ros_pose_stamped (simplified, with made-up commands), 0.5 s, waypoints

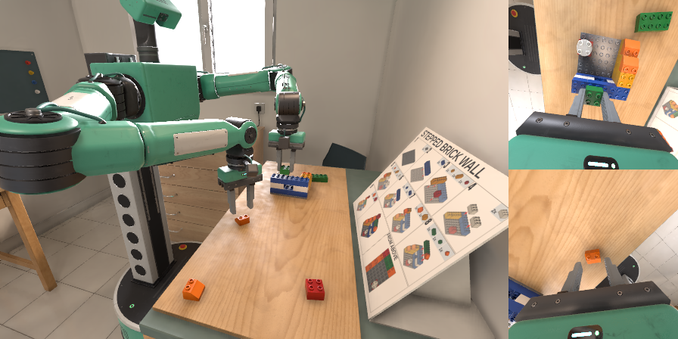R 479 -247 60, 0 0 -100, -66 -75 -1, 44. L 564 -43 109, 0 0 -100, 100 -5 0, 31. Base. Camera 689 -795 406, -28 89 -37, 96 30 -1
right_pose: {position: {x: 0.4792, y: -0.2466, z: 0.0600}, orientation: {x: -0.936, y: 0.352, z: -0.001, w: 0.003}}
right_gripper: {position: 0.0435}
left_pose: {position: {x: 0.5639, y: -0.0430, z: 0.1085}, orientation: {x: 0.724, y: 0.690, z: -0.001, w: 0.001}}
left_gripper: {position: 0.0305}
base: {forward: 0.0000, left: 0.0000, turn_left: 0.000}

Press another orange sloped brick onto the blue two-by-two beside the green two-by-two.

left_pose: {position: {x: 0.5633, y: -0.0433, z: 0.1027}, orientation: {x: 0.722, y: 0.692, z: -0.001, w: 0.003}}
left_gripper: {position: 0.0210}
base: {forward: -0.0001, left: -0.0001, turn_left: 0.000}
